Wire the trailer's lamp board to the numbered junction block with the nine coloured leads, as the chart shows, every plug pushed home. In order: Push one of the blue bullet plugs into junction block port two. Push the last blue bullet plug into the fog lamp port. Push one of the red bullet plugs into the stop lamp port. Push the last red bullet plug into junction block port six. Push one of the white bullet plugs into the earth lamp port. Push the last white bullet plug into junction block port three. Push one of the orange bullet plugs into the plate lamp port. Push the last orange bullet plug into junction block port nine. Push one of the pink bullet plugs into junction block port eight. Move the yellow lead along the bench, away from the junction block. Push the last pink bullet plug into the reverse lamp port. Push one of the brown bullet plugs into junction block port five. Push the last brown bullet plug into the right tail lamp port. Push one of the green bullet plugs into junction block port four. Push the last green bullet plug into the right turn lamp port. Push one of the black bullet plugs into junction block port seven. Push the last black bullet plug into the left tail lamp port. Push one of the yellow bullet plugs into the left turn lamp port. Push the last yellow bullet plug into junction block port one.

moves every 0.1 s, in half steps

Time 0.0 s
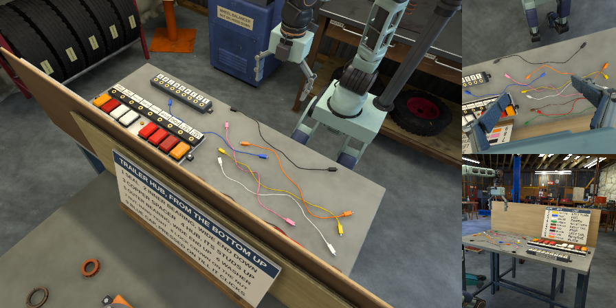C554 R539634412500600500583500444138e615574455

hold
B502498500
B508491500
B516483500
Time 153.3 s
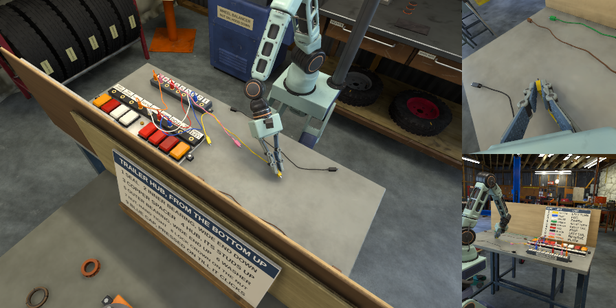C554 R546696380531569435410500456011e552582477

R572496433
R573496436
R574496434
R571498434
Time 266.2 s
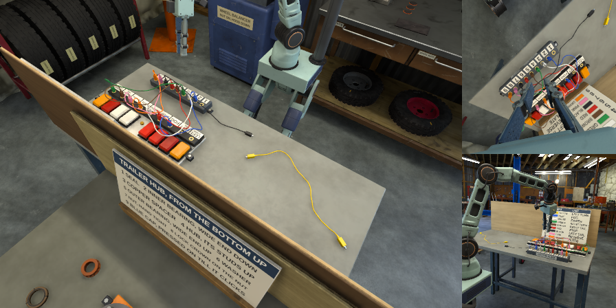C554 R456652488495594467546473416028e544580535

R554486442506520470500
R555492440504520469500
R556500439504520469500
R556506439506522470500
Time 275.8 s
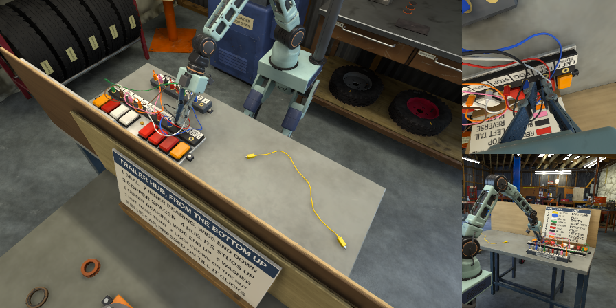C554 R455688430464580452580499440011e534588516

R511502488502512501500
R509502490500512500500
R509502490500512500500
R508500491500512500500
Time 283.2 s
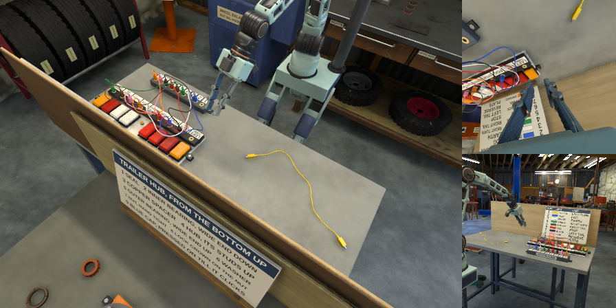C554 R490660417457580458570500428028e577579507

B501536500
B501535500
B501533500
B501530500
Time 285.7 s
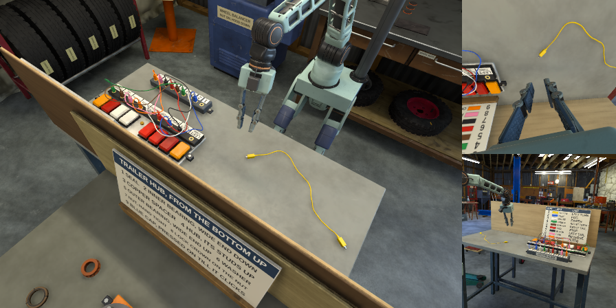C554 R516663402487593465594501467028e589583484

R507512500519468493500
R507514500519470496500
R507514500518470498500
R508514498518468498500
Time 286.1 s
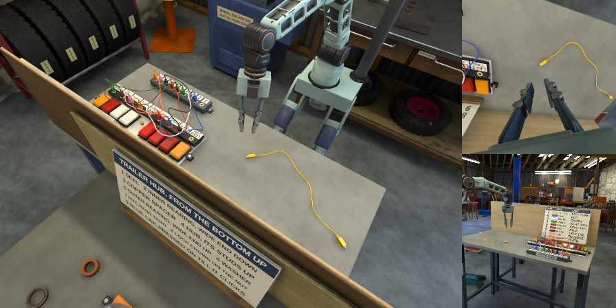C554 R518666402498597477600500491028e583588477

R508514498517468500500
R508514498517468500500
R508514498518468502500
R507514497519470503500
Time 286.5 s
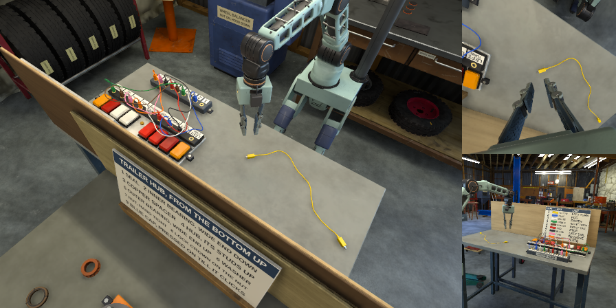C554 R519669401501600491599500516028e579593471

R508514498518470505500
R508516498518468505500
R510514500517468507500
R511514498517468507500
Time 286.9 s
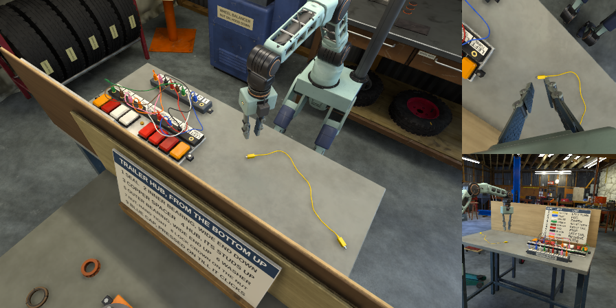C554 R521672401498600505592500539028e578597465

R510514500516468508500
R510516500515468510500
R512514501515468510500
R512514501515470510500
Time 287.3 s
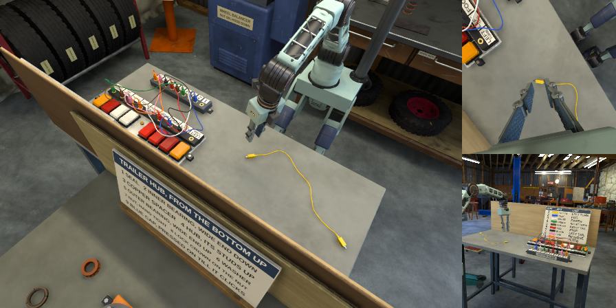C554 R524675401488598515579500561028e581597462

R510514500514470512500
R510514500513468513500
R511514502512468515500
R511516502512468515500
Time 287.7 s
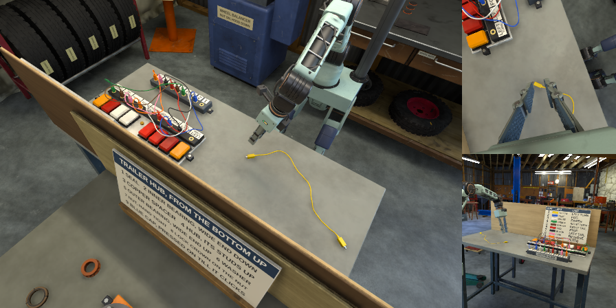C554 R526679401474594520562500578028e587596462

R511514502512468515500
R512516501509468516500
R512516501509470516500
R511514502508470517500
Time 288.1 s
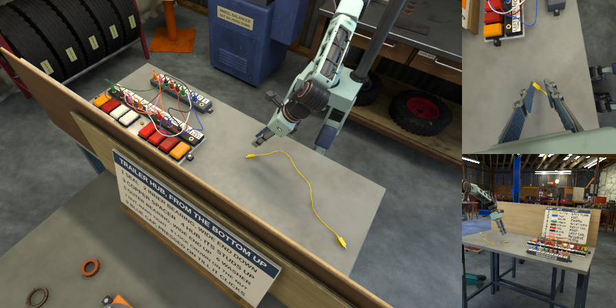C554 R529682402458589519542500591028e593592463

R511516502506468516500
R511516505505468518500
R509516504505468518500
R511516502503468517500
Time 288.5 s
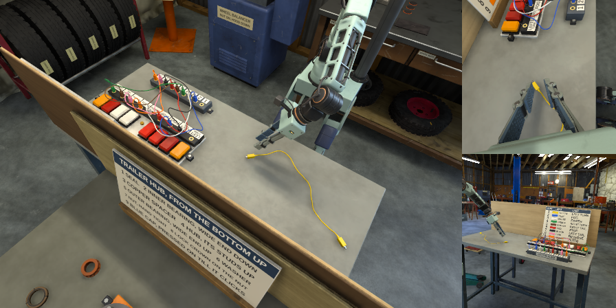C554 R531686402442581511518500598028e599588467

R509516504502468518500
R508516506501468520500
R507516504499470519500
R507518504498468518500
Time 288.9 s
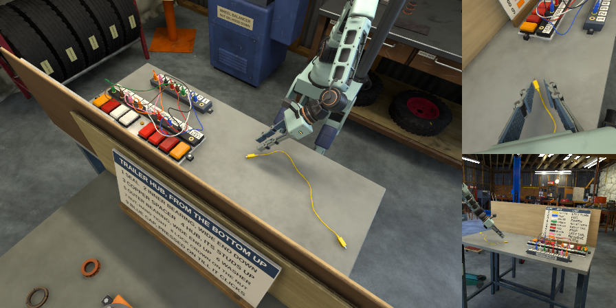C554 R532689403430572496494500600028e604585471

R507518504499470516500
R508514503497472515500
R505512503497478512500
R503510502499484509500
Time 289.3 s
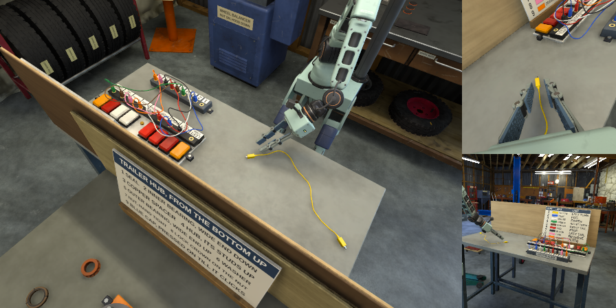C554 R534693404425563479473500596028e607584474

R502506501499490504500
hold
hold
hold
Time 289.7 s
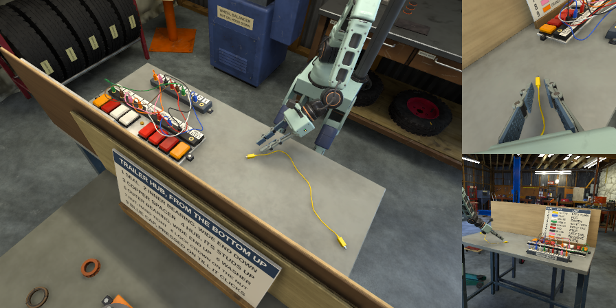C554 R534694404425562476469500595028e607584474

R492508494500506500500
R482518490500510500500
R477524487500512500500
R477522487500512500500
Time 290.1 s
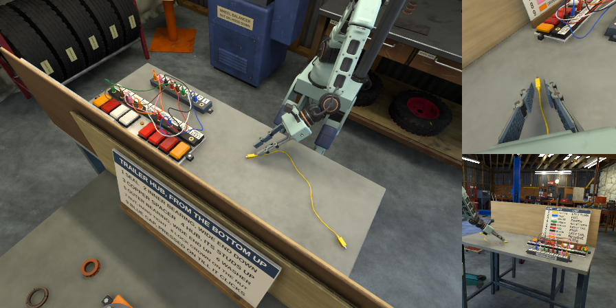C554 R531697402424562480475500597028e606587468

R481520489500510500500
R486516493500508500500
R489512495500506500500
R492508494500506500500
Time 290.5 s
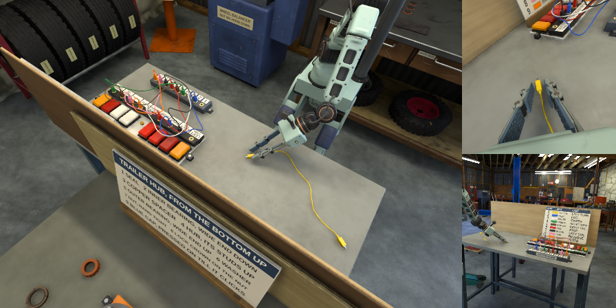C554 R527701401423562486482500598028e605591462

R495504497
hold
hold
R500500500500500500472
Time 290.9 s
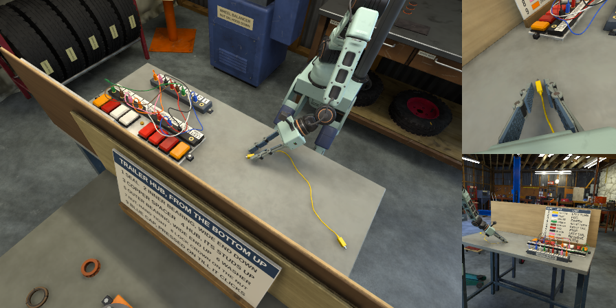C554 R527701400422562487483500599028e604591461

hold
hold
hold
hold
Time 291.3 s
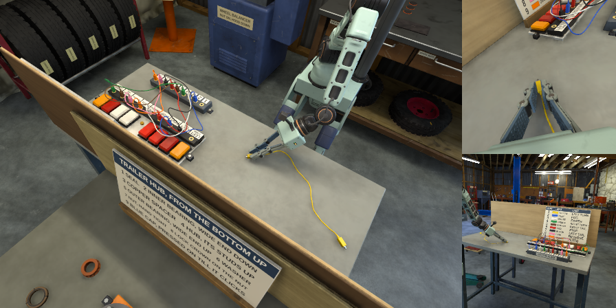C554 R527701400422562487483500599012e604591461

hold
hold
hold
R497484501496502499500
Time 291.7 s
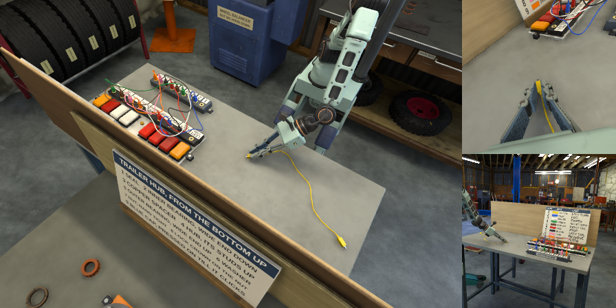C554 R527701400422562487484500599011e604591461

R494466501491508496500
R492458502487514491500
R492462502482520488500
R492462502478524485500
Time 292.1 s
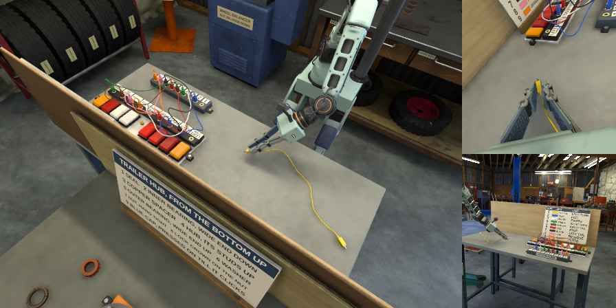C554 R525692401426566489496513599011e603588467

R490458500478526485500
R489458502477526487500
R488458504477526487500
R487460505476526486500
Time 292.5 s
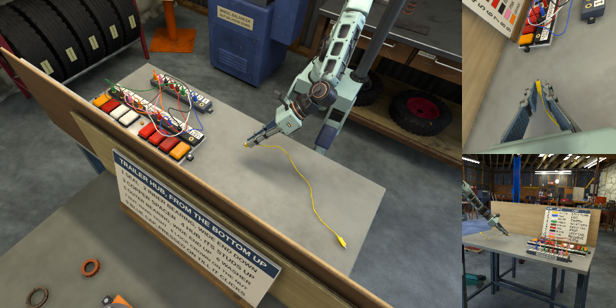C554 R523683401431572491518529594011e602585473

R482460505477526484500
R478462507478526485500
R476466508477526487500
R472470510477524487500
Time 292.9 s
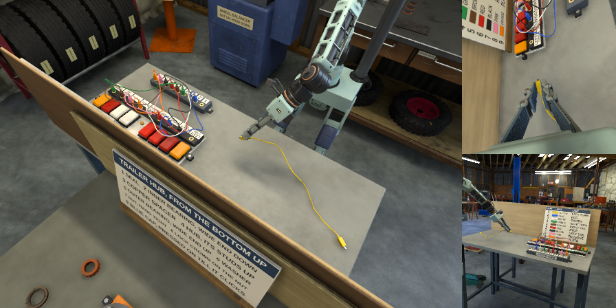C554 R518675403438578491540542582011e600583478

R469474510476524486500
R465478513476526486500
R462480513476526486500
R461484515478526485500
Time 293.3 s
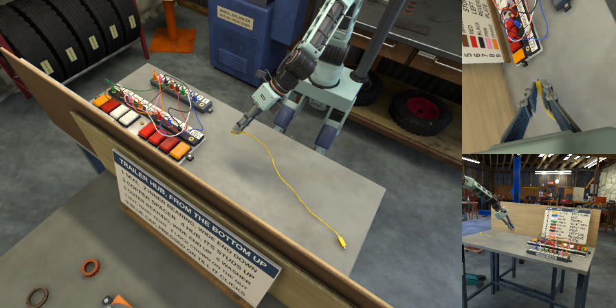C554 R510670405445582488559550563011e597582481

R461486515478526485500
R461490515476526486500
R461492515476526486500
R460492516477526487500
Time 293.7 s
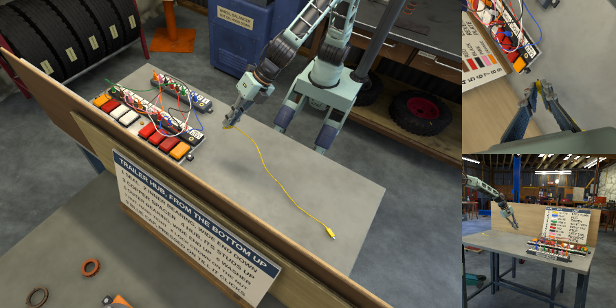C554 R501668409451586483576551540011e592583483

R460494516477524487500
R460498516477524487500
R458498515476526486500
R458500515477526484500
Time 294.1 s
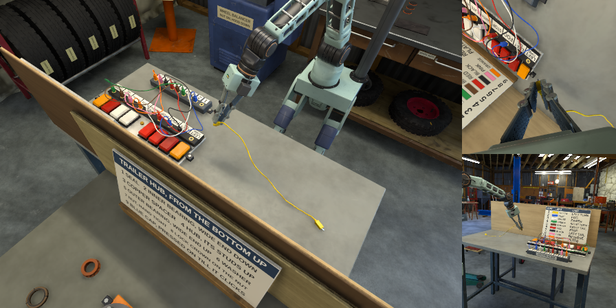C554 R492667412457587477587547515011e587584484

R461498515478526485500
R461502515476526486500
R460504516476526486500
R460504516477524487500
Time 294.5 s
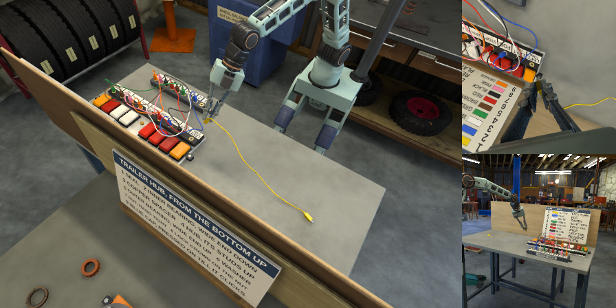C554 R483667416461587469592537490011e581586485

R462508513477526487500
R462512513476526486500
R463516511476526486500
R467524509477526487500
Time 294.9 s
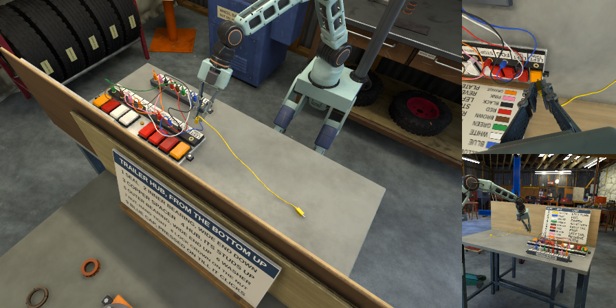C554 R475671418464585461591523465011e575588487

R472530505477526487500
R479536503476524486500
R483538503476524486500
R488540499482522488500
